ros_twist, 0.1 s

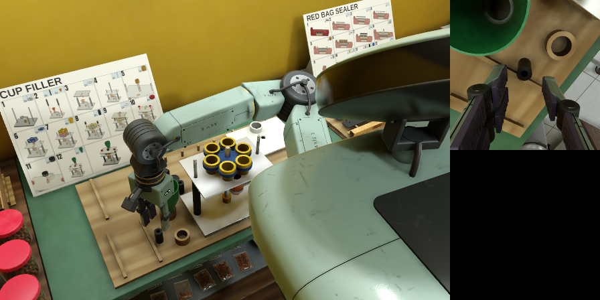R 523 248 94, 0 0 -100, -80 -61 0, 37. Base. Camera -91 338 864, 68 -29 -67, -38 -93 2

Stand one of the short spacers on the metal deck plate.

twist: {linear: {x: 0.003, y: -0.002, z: -0.070}, angular: {x: 0.00, y: 0.00, z: 0.00}}
gripper: {position: 0.037}
cmd_vel: {linear: {x: 0.000, y: 0.000}, angular: {z: 0.00}}
